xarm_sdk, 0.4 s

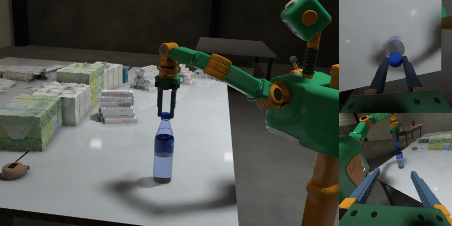R 270 -109 328, 8 97 -21, 95 -14 -28, 80. L 341 403 268, 0 0 -100, -82 -57 0, 34. Camera -647 1193 681, 74 -60 -31, -62 -78 6
right.set_servo_cartesian([270.0, -109.2, 327.6, -127.0, -69.2, 30.4])
right.set_gripper_position(850)
left.set_servo_cartesian([340.7, 402.6, 268.1, 179.8, 0.1, -55.4])
left.set_gripper_position(365)

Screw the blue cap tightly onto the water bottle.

right.set_servo_cartesian([270.0, -109.2, 327.5, -127.0, -69.3, 30.4])
left.set_servo_cartesian([340.6, 402.0, 267.7, 179.8, 0.1, -55.5])
left.set_gripper_position(4)
